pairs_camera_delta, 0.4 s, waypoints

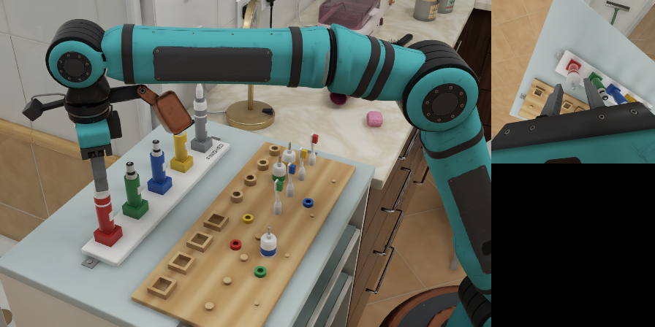R -248 21 984, -1 82 58, -32 -55 77, 40. Camera 735, 1 -82 -58

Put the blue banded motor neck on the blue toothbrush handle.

position x=+74 y=-31 z=-32 rotation rx=+0.5 ry=-30.3 rz=-21.7
